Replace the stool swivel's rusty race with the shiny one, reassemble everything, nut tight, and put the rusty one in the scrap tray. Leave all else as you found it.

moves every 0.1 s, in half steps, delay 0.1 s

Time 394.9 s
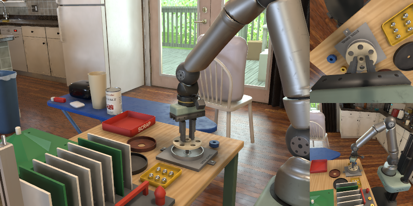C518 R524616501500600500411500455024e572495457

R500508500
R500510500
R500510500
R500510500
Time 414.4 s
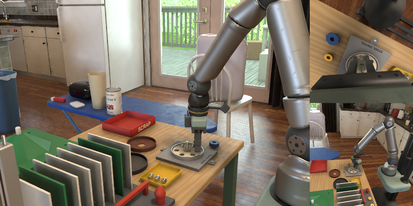C518 R533624501500600500493500400024e575496461

R480442479500508500500
R465442460500516498500
R448460442500522498500
R437482428498526500500
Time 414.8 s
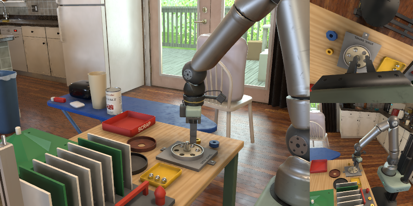C518 R527613494500600501485501401024e578493453

R434494425498528500500
R434500425500528500500
R432502423500528500500
R436510425500528502500
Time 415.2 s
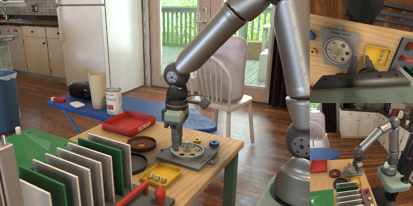C518 R512612477500600500464501407024e575493449

R439524430500528502500
R450542442498524500500
R465562462498516500500
R483554481500510502500
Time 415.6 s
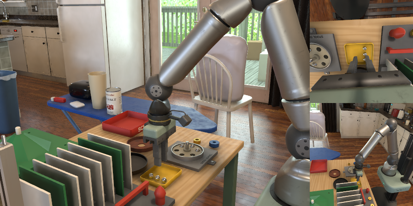C518 R499621463501600500446500416024e561497450

R495526492
hold
hold
hold
hold
